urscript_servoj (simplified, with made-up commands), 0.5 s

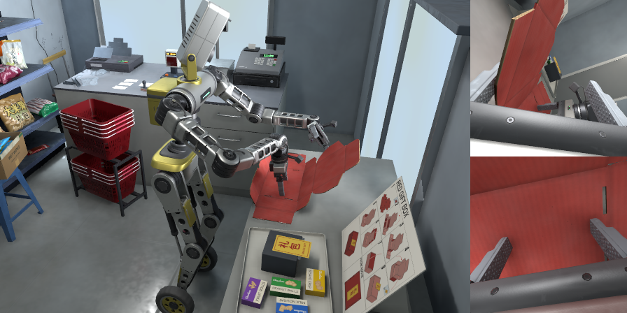R joints 65 23 -82 91 58 -83 62, 475 -62 876, 18 2 -98, 9 -100 0, 109. L joints 42 21 -22 56 115 -66 -32, 605 114 1003, 33 -94 -6, -55 -24 80, 110. Torso joints 460. Base. Camera 683 -1457 1801, -25 83 -49, 96 30 1
right: servoj([1.1348, 0.4042, -1.4298, 1.5847, 1.0115, -1.4525, 1.0823])
right: rq_move(1)
left: servoj([0.7285, 0.3744, -0.3756, 0.9851, 2.0100, -1.1606, -0.5601])
left: rq_move(0)
set_torso([0.460])
set_base([0.000, 0.000, 0.0000])

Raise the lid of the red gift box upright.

right: servoj([1.1158, 0.4004, -1.4446, 1.5651, 1.0023, -1.4303, 1.0712])
right: rq_move(0)
left: servoj([0.6392, 0.3959, -0.2779, 1.1351, 2.0387, -1.3971, -1.1116])
left: rq_move(14)
set_torso([0.459])
set_base([0.000, 0.000, 0.0001])
